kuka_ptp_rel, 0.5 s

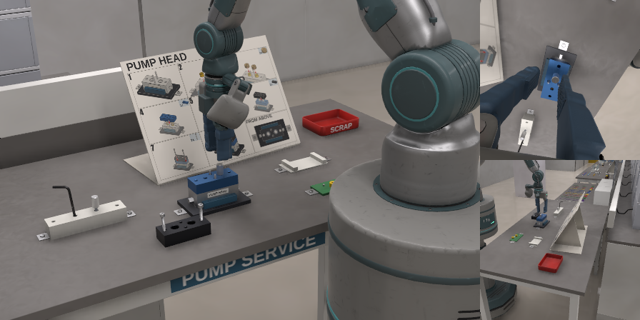R joints -28 34 116 0 29 -74, 457 229 116, 0 0 -100, -98 -20 0, 36. Torso joints 253. Base. Camera -852 577 675, 88 -26 -39, -29 -95 -3

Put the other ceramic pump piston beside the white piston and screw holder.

PTP_REL {A1 0.13, A2 3.73, A3 -0.22, A4 0.03, A5 -3.52, A6 -0.16}
GRIP(24.6)
